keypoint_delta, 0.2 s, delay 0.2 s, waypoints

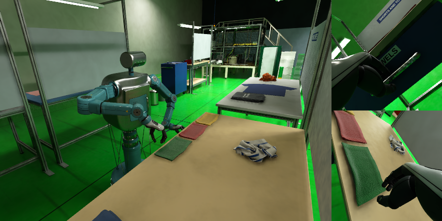R -60 523 931, 0 100 0, 100 0 -2, 23, tips 15 27 124, 21 66 125, 4 66 125. L 146 746 1404, 63 64 -43, -53 77 36, 18, tips 16 -30 124, 21 -61 126, 4 -64 125. Base. Camera 1435, -1 34 94, 100 3 0

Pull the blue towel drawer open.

R500500500504500500495500500t500500500 L501500501504491494492509502t500494500i500502500m500508500 B500500500
